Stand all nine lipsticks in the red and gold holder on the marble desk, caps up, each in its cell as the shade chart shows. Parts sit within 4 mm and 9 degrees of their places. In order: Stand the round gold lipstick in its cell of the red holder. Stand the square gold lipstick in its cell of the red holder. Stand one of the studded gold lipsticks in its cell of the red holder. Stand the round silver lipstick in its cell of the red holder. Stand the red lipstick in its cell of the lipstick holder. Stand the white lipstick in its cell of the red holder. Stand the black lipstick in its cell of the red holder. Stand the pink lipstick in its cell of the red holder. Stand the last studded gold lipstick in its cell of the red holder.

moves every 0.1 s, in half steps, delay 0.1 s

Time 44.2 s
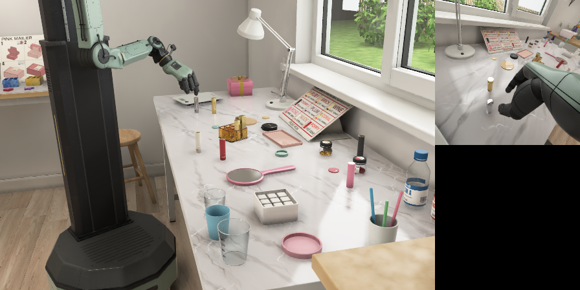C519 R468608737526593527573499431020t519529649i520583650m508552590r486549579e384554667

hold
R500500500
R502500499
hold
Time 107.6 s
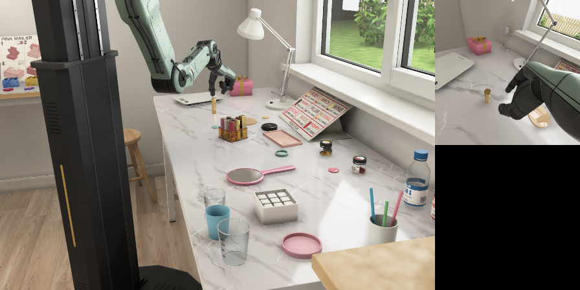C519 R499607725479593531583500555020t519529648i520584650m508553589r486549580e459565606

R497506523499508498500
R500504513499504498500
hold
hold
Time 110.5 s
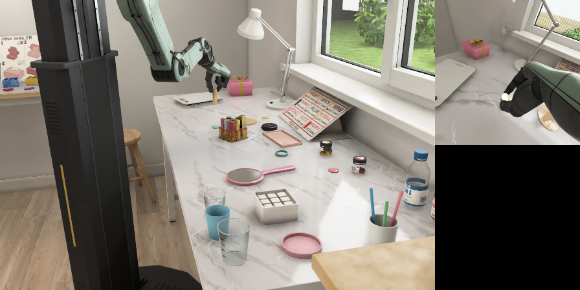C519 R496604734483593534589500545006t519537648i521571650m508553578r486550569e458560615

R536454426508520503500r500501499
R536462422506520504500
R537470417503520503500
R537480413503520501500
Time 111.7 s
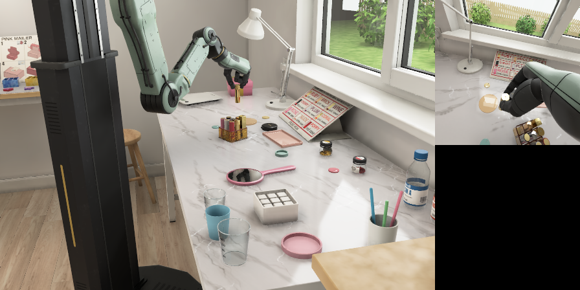C519 R520590678500591542600500501007t519537648i521572650m508554575r486552568e454576580

R529506419493516499500
R524506432494514501500
R518504448494512501500
R513502466496508500500
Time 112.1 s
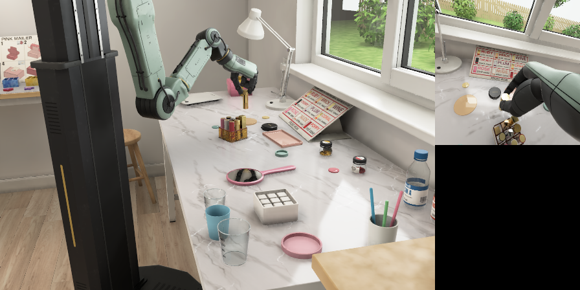C519 R526592660504592538599500488007t519537648i521572650m508554575r486552568e452578573

R508502479
R504502489498502501500
hold
hold
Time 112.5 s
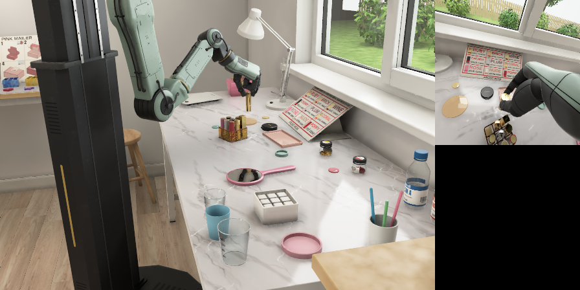C519 R528592654505593536599500485007t519537648i521572650m508554575r486552568e451579571

hold
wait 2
Rt504518494
hold
hold
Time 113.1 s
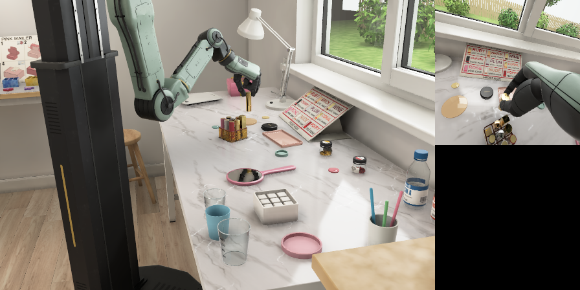C519 R528592654505593535599500484007t520537648i521572650m508554575r486552568e451579571

hold
hold
R485500505
R469500510
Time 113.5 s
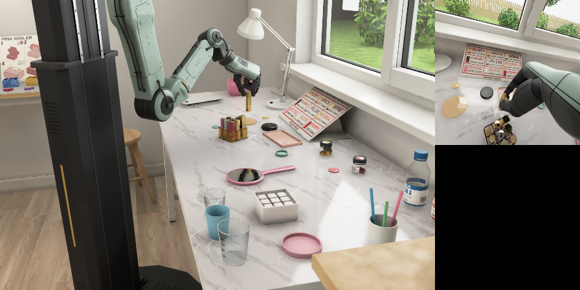C519 R528592654505593535599500484006t521538648i521572650m508554575r486552568e451579571

R455498516499500498500
R447498518
R452502515500498500500
R466508511
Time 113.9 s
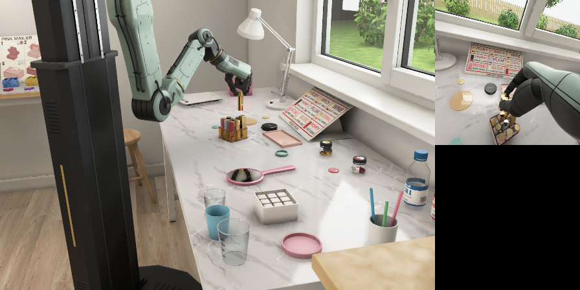C519 R519592658507593535599499484006t521538648i521572650m508554575r486552568e449579570

R483522506
R495538503
R498548501
R500550500
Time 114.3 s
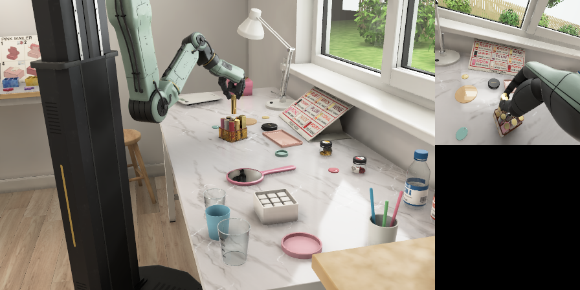C519 R514597659506593535599499485006t521538648i521572650m508554575r486552568e447579568

R500540500
R500528500t501517495
R499520498
R499514498
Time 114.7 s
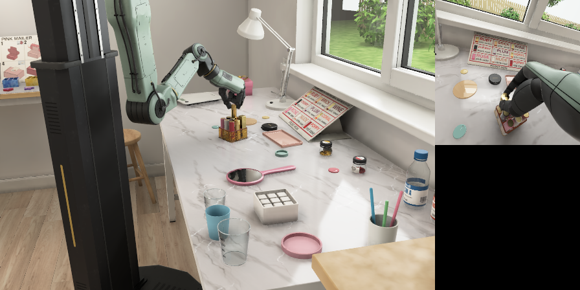C519 R514605659506593535599499485006t521538648i521572650m508554575r486552568e446580565

R500508500
hold
hold
hold
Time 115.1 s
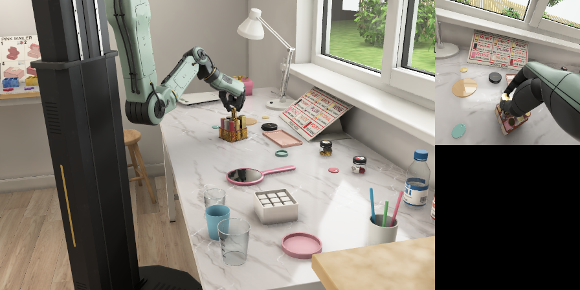C519 R514608659506593535599499485007t520538648i521572650m508554575r486552568e445580564

R500510500
R501520502
R501526502
R501528502
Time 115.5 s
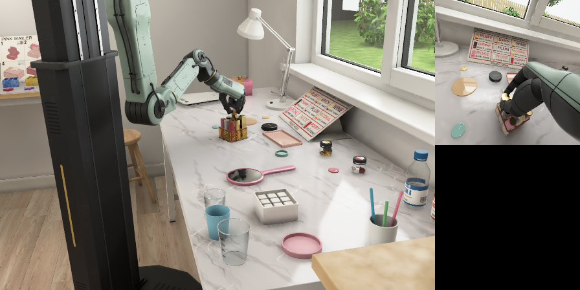C519 R514611660506593535599499485007t520538648i521572650m508554575r486552568e445580564

R500526500
R500518500t502513496i502487495
R500510500t501504499i501495499
R500506500t500499500i500501500
